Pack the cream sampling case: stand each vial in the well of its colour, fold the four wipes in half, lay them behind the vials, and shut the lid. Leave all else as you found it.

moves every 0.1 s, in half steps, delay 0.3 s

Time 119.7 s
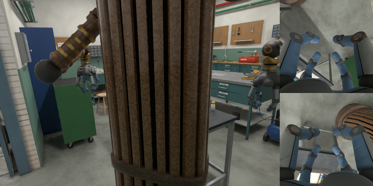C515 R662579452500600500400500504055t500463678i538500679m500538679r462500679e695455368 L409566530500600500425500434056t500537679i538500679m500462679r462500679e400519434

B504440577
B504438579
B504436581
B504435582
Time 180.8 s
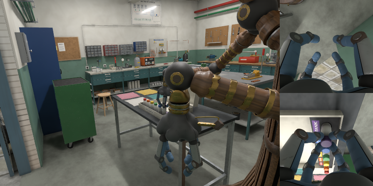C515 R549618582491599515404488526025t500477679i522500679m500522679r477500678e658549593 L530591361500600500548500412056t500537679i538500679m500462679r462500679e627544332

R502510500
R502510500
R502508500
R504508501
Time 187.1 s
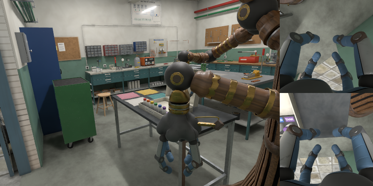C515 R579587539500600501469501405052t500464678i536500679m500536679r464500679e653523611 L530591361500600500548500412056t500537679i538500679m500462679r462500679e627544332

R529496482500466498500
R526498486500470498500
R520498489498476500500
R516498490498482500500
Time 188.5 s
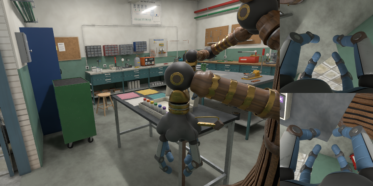C515 R589586531500600500516500401052t500464678i536500679m500536679r464500679e653516614 L530591361500600500548500412056t500537679i538500679m500462679r462500679e627544332

L506500503
L507500507502504498500
L510502512502506498500
L514506514502506498500
L517508519505508497500
L519508523507512495500e501508506
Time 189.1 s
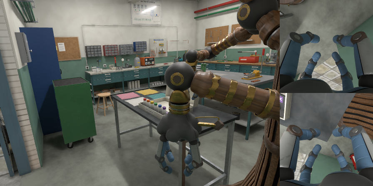C515 R590586531500600500516500401052t500464678i536500679m500536679r464500679e653516614 L531591362501600501547500412056t500537679i538500679m500462679r462500679e627544332

L522510528507514495500e503510509
L526510532507514495500e505508509
L529512535509516493500e505508509
L533514539509518493500e507510509
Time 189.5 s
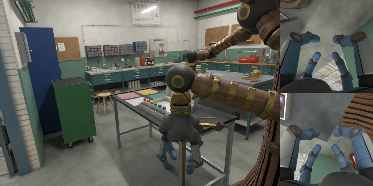C515 R590586531500600500516500401052t500464678i536500679m500536679r464500679e653516614 L534593366503600504541502409056t500537679i538500679m500462679r462500679e628545333

L534514544511520494500e506512511
L537514548513520494500e508512513
L539514552513520494500e508514515
L540514557515522492500e508516517
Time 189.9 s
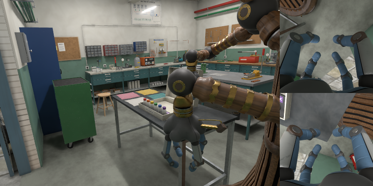C515 R590586531500600500516500401052t500464678i536500679m500536679r464500679e653516614 L540596373509599509530506405056t500537679i538500679m500462679r462500679e630547335

L542514559515522492500e507518519
L541514563517522494500e509520522
L543512567519522495500e511522524
L544508569519522495500e510522528
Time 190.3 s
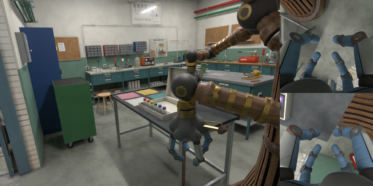C515 R590586531500600500516500401052t500464678i536500679m500536679r464500679e653516614 L548599385516597517514515402056t500537679i538500679m500462679r462500679e633550338

L545506576519522495500e510522530
R502500500 L547504578521524495500e509524532
L549502580523524495500e509526532
L548498584525524498500e509526536
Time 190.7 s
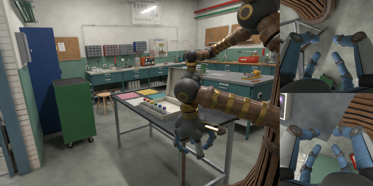C515 R590586531500600500516500401052t500464678i536500679m500536679r464500679e653516614 L559602402524593527497529404056t500537679i538500679m500462679r462500679e637556345

L548492586527526498500e509526538
L548488586526526500500e508526540
L548488584524524500500e508526542
L544490581522520499500e508528544
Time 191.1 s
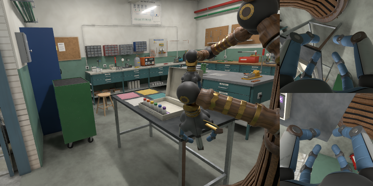C515 R589586531500600500516500401052t500464678i536500679m500536679r464500679e652516614 L568603418531588536482543412056t500537679i538500679m500462679r462500679e639560350

L537492576518514499500e509526546
L530496569512508498500e509526548
L525502562507502497500e509524548
L519504562503496496500e509524550
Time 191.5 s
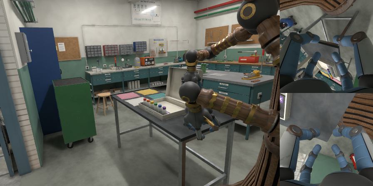C515 R590586531500600500516500401052t500464678i536500679m500536679r464500679e652516614 L578600437539580545467558425056t500537679i538500679m500462679r462500679e641565359

L515506561500492498500e508524552
L511506558498492500500e506522552
L507502560498492500500e502522555
L505498561498492500500e500520555
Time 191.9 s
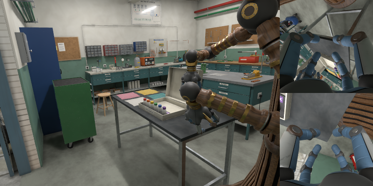C515 R590586531500600500516500401052t500464678i536500679m500536679r464500679e652516614 L584600453542576549467563430056t500537679i538500679m500462679r462500679e644570369

L503496561498492500500e498520554
L499492563498490502500e494518556
L497490562497490504500e492518555
L493488560497490504500e490516555
